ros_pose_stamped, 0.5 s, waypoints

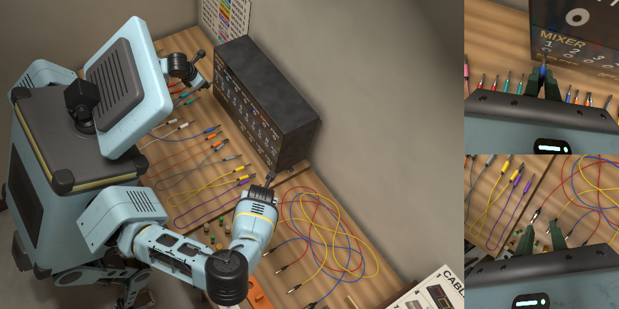R 474 -306 175, 26 27 -93, 70 -71 -1, 30. L 606 250 136, 57 2 -82, 2 -100 -1, 12. Base. Camera -11 -792 1519, 32 43 -84, 84 -53 5
right_pose: {position: {x: 0.4737, y: -0.3058, z: 0.1747}, orientation: {x: -0.908, y: -0.372, z: -0.174, w: 0.079}}
right_gripper: {position: 0.0298}
left_pose: {position: {x: 0.6059, y: 0.2504, z: 0.1364}, orientation: {x: -0.955, y: -0.010, z: -0.296, w: 0.008}}
left_gripper: {position: 0.0123}
base: {forward: 0.0000, left: 0.0000, turn_left: 0.000}

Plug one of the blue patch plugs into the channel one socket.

right_pose: {position: {x: 0.4737, y: -0.3057, z: 0.1748}, orientation: {x: -0.908, y: -0.372, z: -0.174, w: 0.079}}
left_pose: {position: {x: 0.6372, y: 0.2504, z: 0.1365}, orientation: {x: -0.955, y: -0.010, z: -0.297, w: 0.008}}
left_gripper: {position: 0.0000}
base: {forward: -0.0002, left: 0.0002, turn_left: 0.000}
